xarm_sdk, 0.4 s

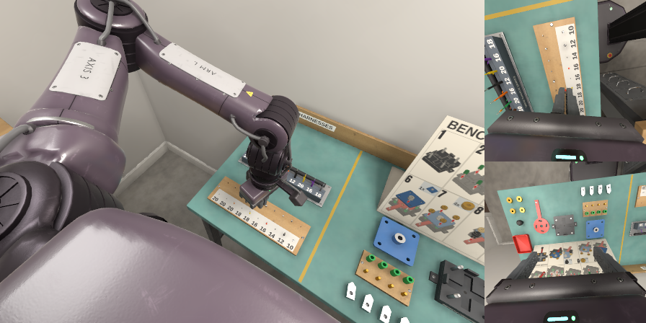R 481 -353 322, 0 0 -100, 0 100 0, 110. L 360 153 85, 0 0 -100, -97 24 0, 3. Base. Head 35 54. Camera 115 41 641, 48 33 -81, 57 -82 0
right.set_servo_cartesian([481.4, -352.8, 322.2, 179.9, -0.1, -180.0])
right.set_gripper_position(850)
left.set_servo_cartesian([359.9, 152.9, 85.1, -179.8, 0.0, -104.2])
left.set_gripper_position(25)
base.move(0.0, 0.0, 0.0)
head.move(34.9, 54.4)

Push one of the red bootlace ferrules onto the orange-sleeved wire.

right.set_servo_cartesian([482.6, -353.0, 321.6, 179.9, -0.1, -180.0])
left.set_servo_cartesian([453.0, 153.6, 111.8, -180.0, 0.0, -104.1])
left.set_gripper_position(0)
base.move(0.1, 0.0, 0.0)
head.move(34.8, 54.4)
